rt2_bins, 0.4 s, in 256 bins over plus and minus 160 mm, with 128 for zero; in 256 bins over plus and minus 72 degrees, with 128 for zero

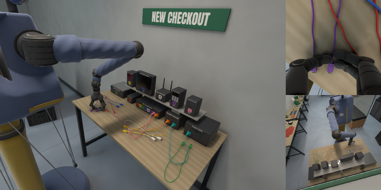R 502 37 2, 1 0 -100, 64 -77 0, 5, tips 0 -16 159, 15 10 160, -15 13 160. Base. Camera -145 -1050 787, 68 58 -45, 67 -74 6

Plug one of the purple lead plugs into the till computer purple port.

0 128 128 128 128 128 128 249 128 129 128 128 126 128 128 128 128 128 128 128
